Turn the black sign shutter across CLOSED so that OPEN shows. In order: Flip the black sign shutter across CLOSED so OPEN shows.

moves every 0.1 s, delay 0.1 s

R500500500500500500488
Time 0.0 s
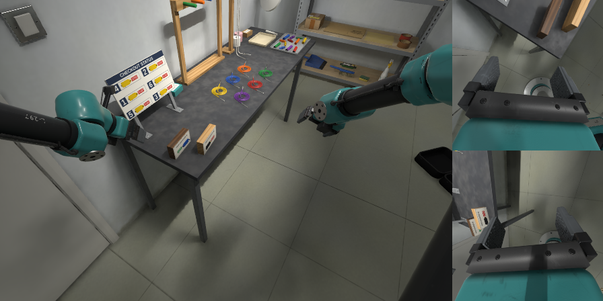C548 R576636402479583551589538475094 L426625378512584553598498481094

R493503501500500501500 L505503503500501500500
R481507503501499502480 L513508508500502500500
R469511505501498503500 L523514515499503500500
R462514506501497505485 L531519519499504501500
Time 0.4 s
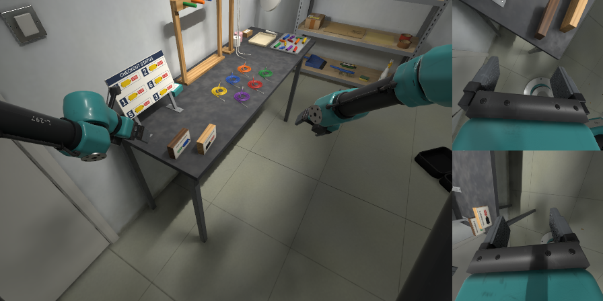C547 R569639403476582552588541477071 L432628382513585552598498478094

R464514507501497505500 L531519519
R472511505501498504500 L525515515500503500500
R477509504500498504500 L521512513500503500500
R477509503500498504488 L519511512500503500500
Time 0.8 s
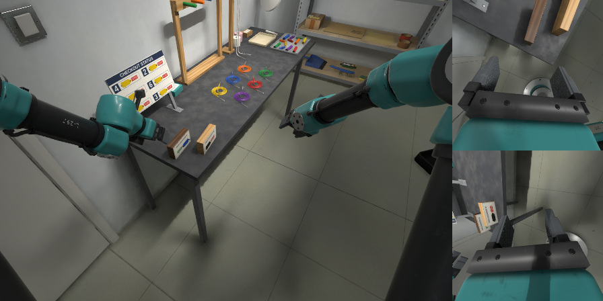C548 R556644405469580552586546480059 L443635389514585550596499474094

R471511504500498506500 L524515515500503500500
R463514506500497508485 L531519520500504500500
R459518507499497509500 L536521523499504500500
R458518507499497509486 L537522523499504501500
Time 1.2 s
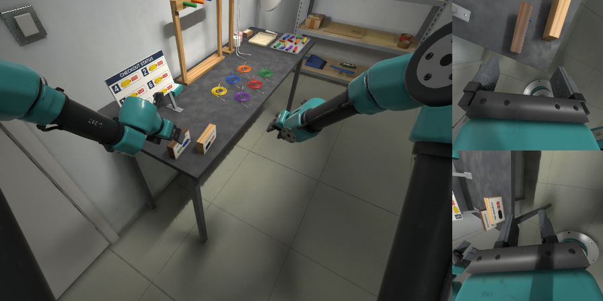C548 R543649407461577550583553482035 L454642396517585549595499469094

R458518507499497510500 L537522523499505501500
R458519507498496511485 L537522524499505500500
R459519507497496511500 L533519521500504500500
R460519508497497511485 L526515516500503501500
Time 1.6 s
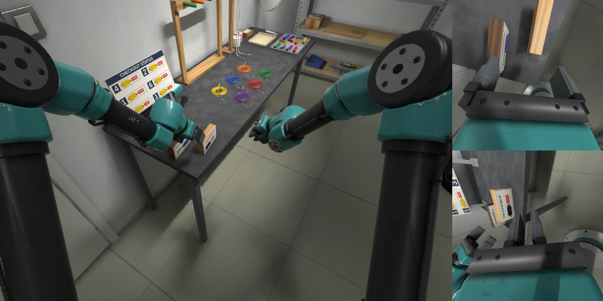C548 R525657410448572546575564484012 L470652406519587546593499463094

R465517507497497509500 L517510511500502500500
R475513505497498507500 L509505506500501500500
R486507503 L502501503
R496503501500500502500
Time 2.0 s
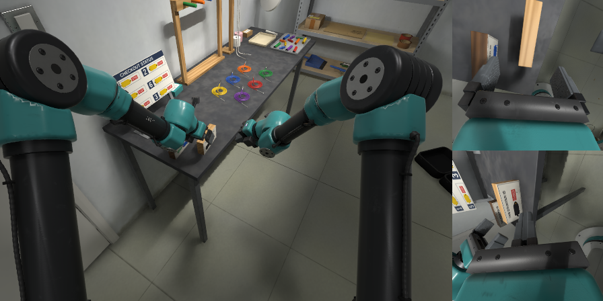C548 R512663412438567541568572483000 L477656410520587546592500461094

hold
L500500500
L500500500500500500485
R497504502499499501500 L500504501
